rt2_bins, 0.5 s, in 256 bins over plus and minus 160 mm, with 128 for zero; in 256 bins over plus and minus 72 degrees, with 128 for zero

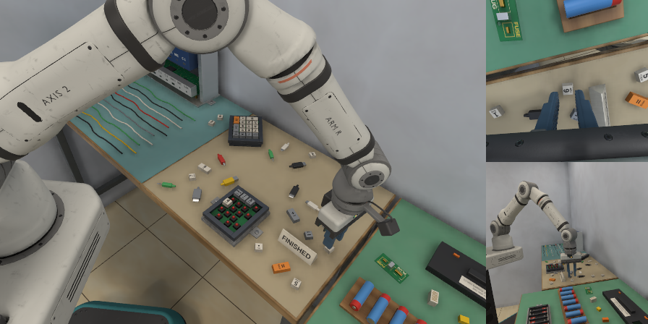R 170 -590 864, 0 0 -100, -69 72 0, 22. Base. Camera -259 -408 1479, 72 3 -69, 9 -100 4

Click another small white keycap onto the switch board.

0 128 129 109 128 128 128 204 128 128 128
